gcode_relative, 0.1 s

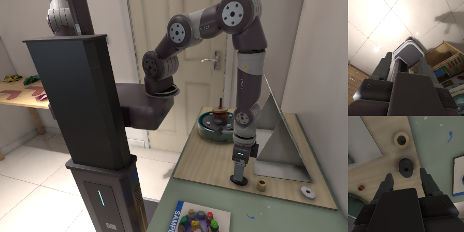R -51 -493 864, 0 0 -100, -98 19 0, 66. L 294 356 1006, 0 0 -100, 58 -82 0, 66. Base. Camera -603 -441 1367, 84 27 -47, 28 -96 -6

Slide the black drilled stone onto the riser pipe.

T1 G91 G1 X-0.5 Y0.6 Z-11.6 A0.0 B0.0 C0.5 S65.6
